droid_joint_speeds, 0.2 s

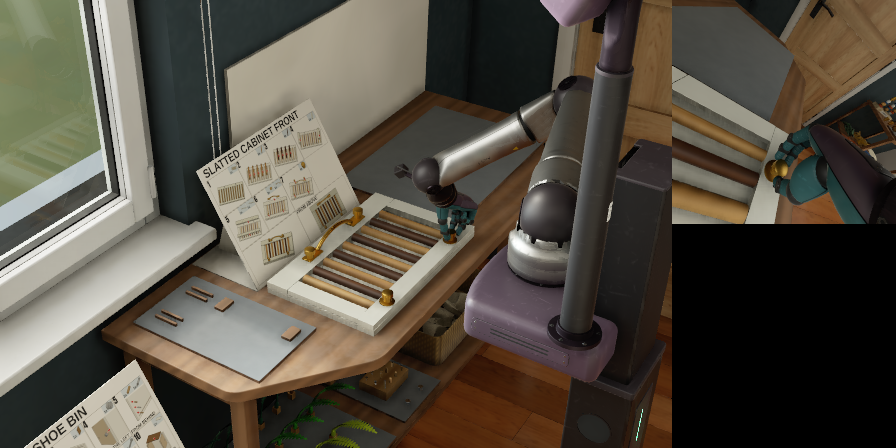R joints 73 80 57 103 63 -80 -45, 420 -321 55, 0 0 -100, -13 -99 0, 19, tips 12 29 124, 25 64 126, 6 63 125, -9 42 56, -22 41 51. Torso joints 745. Base. Camera -480 1453 1382, 47 -69 -55, -83 -56 -1

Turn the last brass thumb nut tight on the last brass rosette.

[0.05, -0.05, -0.04, 0.08, -0.13, 0.16, -0.17, 0.71, 0.006, -0.021, 0.000, -0.004, 0.019, 0.000, 0.000, 0.020, 0.001, 0.000, -0.008, 0.008, 0.002, -0.002, 0.009, 0.000, 0.000, 0.000, 0.00]
